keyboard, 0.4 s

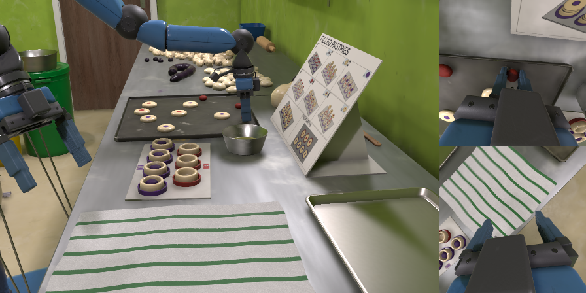R -253 285 635, 48 82 -30, -53 0 -85, 94. L 76 433 1349, 7 100 0, -1 0 -100, 27. Base. Camera 456, -1 37 93, 100 1 0

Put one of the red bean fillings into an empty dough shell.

L> a2 r22 s7 x1
